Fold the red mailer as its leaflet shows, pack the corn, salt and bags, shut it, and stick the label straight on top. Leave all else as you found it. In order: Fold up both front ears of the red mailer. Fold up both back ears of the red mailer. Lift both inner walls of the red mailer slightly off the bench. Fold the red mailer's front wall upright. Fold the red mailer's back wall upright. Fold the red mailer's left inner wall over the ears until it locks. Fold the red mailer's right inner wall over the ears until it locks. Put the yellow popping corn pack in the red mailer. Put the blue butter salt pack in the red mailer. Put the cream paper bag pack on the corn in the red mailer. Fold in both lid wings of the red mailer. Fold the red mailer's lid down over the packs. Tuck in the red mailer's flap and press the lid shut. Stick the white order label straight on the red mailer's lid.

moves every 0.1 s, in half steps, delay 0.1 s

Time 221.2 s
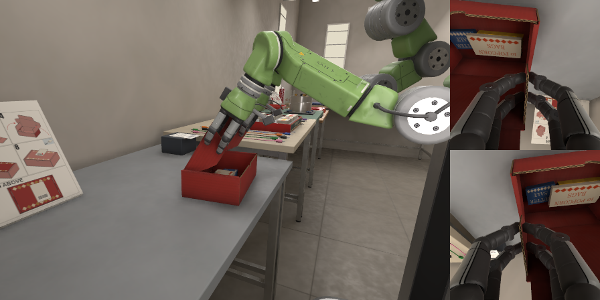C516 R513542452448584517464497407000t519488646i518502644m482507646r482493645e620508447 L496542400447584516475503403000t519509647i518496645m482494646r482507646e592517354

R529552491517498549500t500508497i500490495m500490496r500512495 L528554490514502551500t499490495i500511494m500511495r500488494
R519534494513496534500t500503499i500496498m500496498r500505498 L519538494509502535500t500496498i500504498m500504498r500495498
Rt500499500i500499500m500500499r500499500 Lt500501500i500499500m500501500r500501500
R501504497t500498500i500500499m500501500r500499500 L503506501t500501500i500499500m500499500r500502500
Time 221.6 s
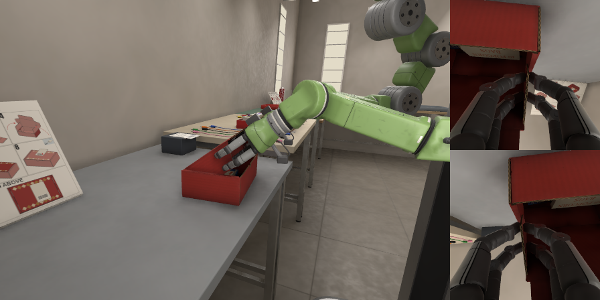C516 R518551450424560524466495406000t519489646i518503645m482507646r482493646e641515451 L501550398423560524473504404000t519510647i518495645m482493647r482507646e612523341

Rt500498500i500501500m500502500r500499500 Lt500501500i500498500m500499500r500502500
Rt500498499i500502499m500503500r500499499 Lt500502500i500498500m500498499r500502500
Rt500495499i500507500m500507500r500495499 Lt500504499i500494500m500494499r500505500
Rt500492500i500513501m500510500r500490500 Lt500510499i500488501m500489500r500510500
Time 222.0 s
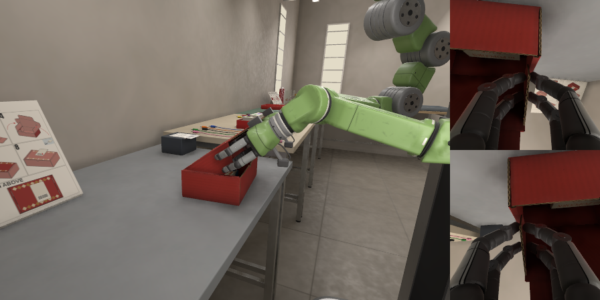C516 R518551450423559524467495406003t519486646i518505645m482509646r482490646e641515451 L502551398423559524473504404003t519513647i518493645m482491647r482510646e613523341

Rt500495501i500513502m500509501r500489501 Li500488501
Rr500492501 Lt500504500
Ri500505501r500497500 Lm500497500
Rr500501500
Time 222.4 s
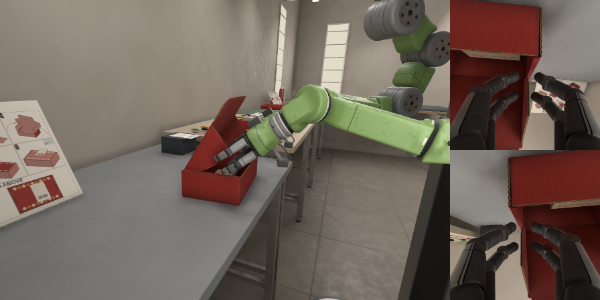C516 R518551450423559524467495406022t519479647i518517646m482519646r482479646e641515451 L502551398423559524473504404024t519522647i518482646m482481647r482519646e613523341

hold
hold
R525480493e520500511 L525480491
R551462491502502499500t499498500i500504500m500503500r500497500e538502520 L546464480t500502500i500497500m500497500r500503500
R557462514505506498500t499492500i500509500m500509500r500491500 L537464455495494502500t500508500i500491500m500491500r500509500
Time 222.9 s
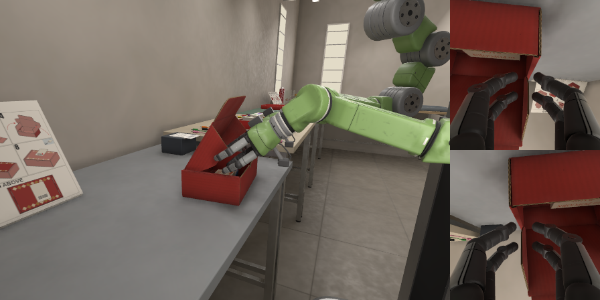C516 R521549449423559524467495406024t519479647i518519646m482519647r482480646e645515453 L505549397423559524473504404024t519521647i518480646m482480647r482520646e617522337

R549470546508512499500t500487500i500514500m500514500r500486500 L512470433491488504500t500513500i500486500m500486500r500514500
R537474569511516495500t500483500i500517500m500517500r500483500e522488499 L487476422487484501500t500515500i500484500m500485500r500515500e515518513
R526476578512518488500t500483500i500518500m500519500r500482500 L471484425484484494500i500489500m500489500e488528532
R509464568511516480500t500482500i500519500m500519500r500481500 L449486450477488477500
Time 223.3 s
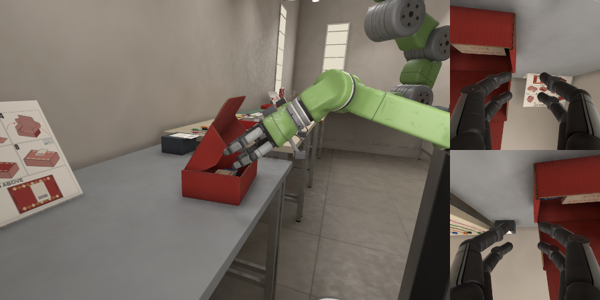C516 R530543457426559533460501408049t518467647i518532646m482532647r482468646e651513453 L507543385421559515480498402048t519533647i518468647m482468647r482532646e621522337

R493450553509512470500t500482500i500519500m500519500r500481500 L437488476470492463500
R486444543508510464500t500486500i500515500m500515500r500485500 L430484490469494455500
R487446539507508466500 L436482494470494457500
R492464526504506479500 L462484493481496471500
